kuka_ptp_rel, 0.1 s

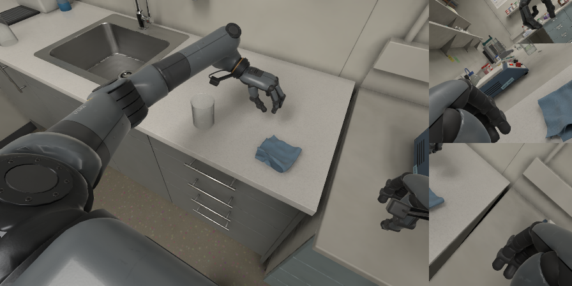R joints 125 90 -127 139 -118 52 -100, 422 -171 139, 0 0 -100, 100 4 0, 36, tips 17 20 123, 26 73 125, 6 73 124, -13 41 67. L joints 51 43 -36 62 121 -75 -77, 649 148 74, 2 -44 -90, -5 90 -44, 17, tips 17 -29 123, 25 -63 124, 6 -63 124, -13 -40 67. Torso joints 717. Camera 116 38 555, 53 31 -79, 50 -87 0

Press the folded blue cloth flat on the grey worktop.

R: PTP_REL {A1 -0.10, A2 -0.10, A3 -0.02, A4 -0.15, A5 -0.01, A6 -0.12, A7 -0.02}
R: GRIP(37.1)
L: PTP_REL {A1 -0.47, A2 2.66, A3 -2.66, A4 4.74, A5 -0.34, A6 4.90, A7 4.11}
L: GRIP(13.8)
L: SET_thumb({thumb_x 0.0, thumb_y -7.2, thumb_z -1.0})
L: SET_index({index_x -0.1, index_y 4.4, index_z -1.0})
L: SET_middle({middle_x 0.0, middle_y 4.9, middle_z -1.0})
